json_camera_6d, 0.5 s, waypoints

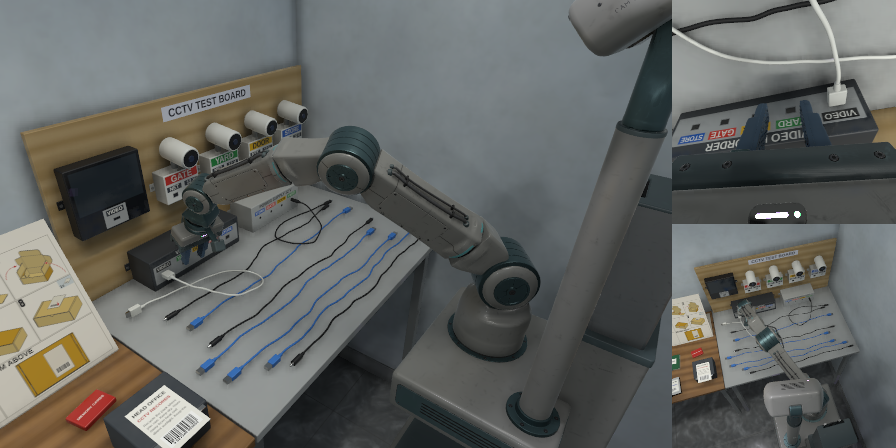R -354 78 1121, -32 64 70, -69 35 -64, 34. Base. Camera 717, 3 -86 -51
{"arm": {"position": [-0.354, 0.078, 1.121], "rotation": [0.652, 0.686, -0.323, -0.687, 0.353, -0.636], "gripper": 0.034}, "base": [0.000, 0.000, 0.000]}

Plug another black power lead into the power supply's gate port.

{"arm": {"position": [-0.236, 0.008, 1.254], "rotation": [0.246, 0.734, -0.633, -0.963, 0.113, -0.244], "gripper": 0.031}, "base": [0.000, 0.000, 0.000]}
